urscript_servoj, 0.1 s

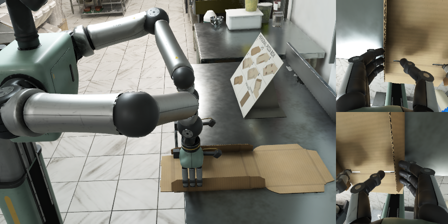R joints 100 23 -118 99 -57 7 -103, 521 -65 40, 1 15 -99, -1 -99 -15, 32, tips 0 -26 145, 23 23 146, 0 24 147, -23 24 146. L joints 103 15 -122 97 -64 8 -100, 520 90 40, 1 6 -100, 1 -100 -6, 36, tips 0 28 146, 23 -26 147, 0 -26 147, -23 -26 147. Torso joints 764. Base. Camera 508 -946 812, -5 86 -50, 100 2 -6
servoj([1.7468, 0.3980, -2.0513, 1.7293, -0.9906, 0.1225, -1.8058]) # right
rq_move(190) # right
set_thumb([0.000, -0.026, 0.145]) # right
set_index([0.023, 0.023, 0.146]) # right
set_middle([0.000, 0.024, 0.147]) # right
set_ring([-0.023, 0.024, 0.146]) # right
servoj([1.8031, 0.2674, -2.1253, 1.6873, -1.1133, 0.1429, -1.7382]) # left
rq_move(183) # left
set_thumb([0.000, 0.028, 0.146]) # left
set_index([0.023, -0.026, 0.147]) # left
set_middle([0.000, -0.026, 0.147]) # left
set_ring([-0.023, -0.026, 0.147]) # left
set_torso([0.764])
set_base([0.000, 0.000, 0.0000])

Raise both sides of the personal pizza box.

servoj([1.7346, 0.3772, -2.0502, 1.7131, -0.9867, 0.1214, -1.8001]) # right
rq_move(220) # right
set_index([0.023, 0.020, 0.146]) # right
set_middle([0.000, 0.019, 0.145]) # right
set_ring([-0.023, 0.020, 0.145]) # right
servoj([1.7738, 0.3675, -2.0930, 1.7317, -1.0069, 0.1185, -1.7762]) # left
rq_move(217) # left
set_thumb([0.000, 0.026, 0.145]) # left
set_index([0.023, -0.019, 0.146]) # left
set_middle([0.000, -0.020, 0.146]) # left
set_ring([-0.023, -0.021, 0.146]) # left
set_base([0.000, 0.000, -0.0002])
